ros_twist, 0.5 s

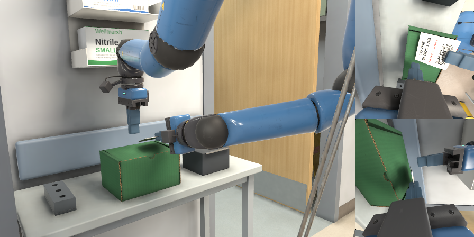R 540 -11 150, 96 -16 -21, 21 -3 98, 0. L 625 22 164, 3 0 -100, -99 15 -3, 0. Base. Camera -74 509 333, 71 -68 -16, -69 -72 -3

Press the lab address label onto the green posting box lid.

right_twist: {linear: {x: 0.040, y: 0.076, z: -0.007}, angular: {x: 0.06, y: 0.30, z: 0.01}}
right_gripper: {position: 0.000}
left_twist: {linear: {x: 0.000, y: 0.000, z: 0.000}, angular: {x: 0.00, y: 0.00, z: 0.00}}
left_gripper: {position: 0.000}
cmd_vel: {linear: {x: 0.000, y: 0.000}, angular: {z: 0.000}}
